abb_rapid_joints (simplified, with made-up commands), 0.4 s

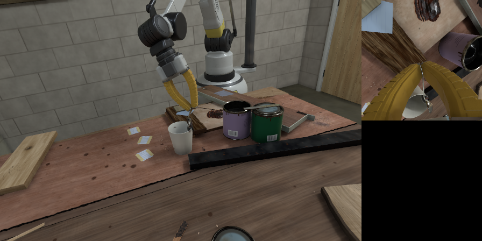R joints 30 32 124 23 90 -19, 589 -209 93, 20 34 -92, 16 91 38, 0. Torso joints 7. Camera 1203 -249 380, -88 -1 -47, 6 99 -12
MoveAbsJ [30.5,32.1,123.6,23.4,89.8,-18.8], v10, fine, tool0;
g_MoveTo 0.0;
Set_torso [7.3];

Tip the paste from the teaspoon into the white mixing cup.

MoveAbsJ [31.4,32.8,123.8,25.4,90.8,-19.4], v20, fine, tool0;
